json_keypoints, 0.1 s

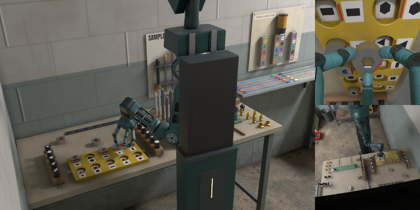R 326 245 86, -4 24 -97, -88 44 14, 43, tips 0 -29 152, 26 15 152, -27 15 152. Base. Camera -1160 579 990, 86 -30 -42, -35 -94 -3
{"arm": {"points": [330.2, 216.0, 202.3, 353.8, 230.9, 81.4, 298.1, 258.8, 90.4], "thumb": [0.0, -28.7, 151.6], "index": [25.7, 14.8, 151.6], "middle": [-26.8, 15.4, 151.8]}, "base": [0.0, 0.0, 0.000]}

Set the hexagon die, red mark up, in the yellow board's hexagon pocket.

{"arm": {"points": [312.7, 199.2, 203.6, 332.1, 209.0, 83.2, 284.9, 217.3, 85.8], "thumb": [0.0, -3.7, 140.1], "index": [-5.4, -0.2, 134.6], "middle": [7.2, 1.4, 133.8]}, "base": [-0.1, 0.0, 0.000]}
